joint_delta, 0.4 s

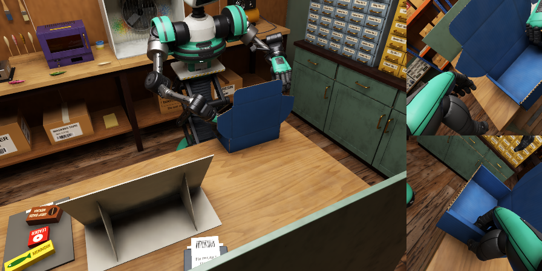R joints 64 22 -40 58 80 -87 -71, 592 -130 842, -1 0 -100, -1 100 0, 5, tips 15 40 123, 22 59 126, 4 60 125, -12 61 122, -28 61 109. L joints 43 38 -22 118 40 -88 22, 537 179 976, 11 -2 -99, -96 27 -11, 68, tips 15 -5 124, 21 -88 126, 4 -88 125, -13 -89 122, -26 -87 110. Torso joints 230. Base. Camera 1534 -543 1584, -77 27 -58, 37 93 -6

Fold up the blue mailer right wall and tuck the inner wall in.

R497504501510500499504495t502514494i499491497m500498500r500499500l500500500 L499501501505500498502501t500500500i500500500m500500500r500500500l499496499 B540501500
